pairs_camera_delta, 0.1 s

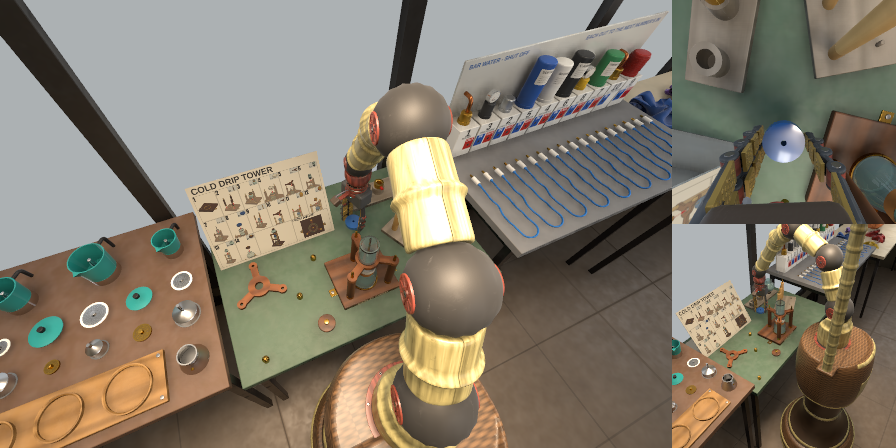R 62 -13 1078, 0 56 83, 63 64 -44, 56. Base. Head -23 55. Camera 961, 0 -57 -82

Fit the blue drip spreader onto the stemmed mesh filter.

position x=+4 y=-14 z=-57 rotation rx=-0.5 ry=-0.3 rz=-0.4 grip=-6 | base forward=+0 left=+0 turn_left=+0.0
